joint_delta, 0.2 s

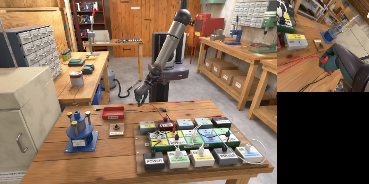R joints -2 40 -36 133 -164 24 -163, 374 -264 115, 1 -18 -98, 56 -82 15, 2, tips 15 34 124, 16 57 125, 7 45 62, -10 42 56, -22 42 51. Torso joints 774. Base. Camera 1284 -422 670, -88 14 -45, 16 99 -1

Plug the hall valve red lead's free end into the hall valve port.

R639451635474488507577498t501514495i502487495m500500500r500500500l501499501 B500500500
